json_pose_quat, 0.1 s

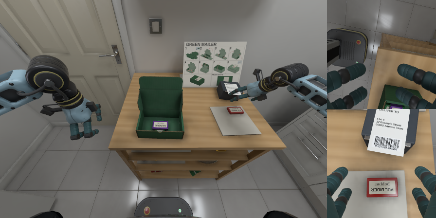R 584 -424 113, 50 2 -87, 4 -100 0, 97, tips 19 -57 131, 19 57 131, -19 57 131, -19 -56 131. L 362 258 151, 0 1 -100, 98 18 0, 38, tips 19 27 111, 19 -27 112, -19 -27 111, -19 27 112. Base. Head 0 47. Camera 133 -1 502, 68 0 -73, 0 -100 0
{"right": {"position": [0.584, -0.424, 0.113], "rotation": [0.004, -0.966, -0.019, -0.259], "gripper": 0.097, "thumb": [0.019, -0.057, 0.131], "index": [0.019, 0.057, 0.131], "middle": [-0.019, 0.057, 0.131], "ring": [-0.019, -0.056, 0.131]}, "left": {"position": [0.362, 0.258, 0.151], "rotation": [0.001, -0.640, -0.768, -0.003], "gripper": 0.038, "thumb": [0.019, 0.027, 0.111], "index": [0.019, -0.027, 0.112], "middle": [-0.019, -0.027, 0.111], "ring": [-0.019, 0.027, 0.112]}, "base": [0.000, 0.000, 0.000], "head": [-0.002, 0.821]}

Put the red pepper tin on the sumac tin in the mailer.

{"right": {"position": [0.584, -0.423, 0.108], "gripper": 0.098, "middle": [-0.019, 0.057, 0.132], "ring": [-0.019, -0.056, 0.132]}, "left": {"thumb": [0.019, 0.028, 0.111], "middle": [-0.019, -0.028, 0.112], "ring": [-0.019, 0.028, 0.111]}, "head": [0.001, 0.820]}
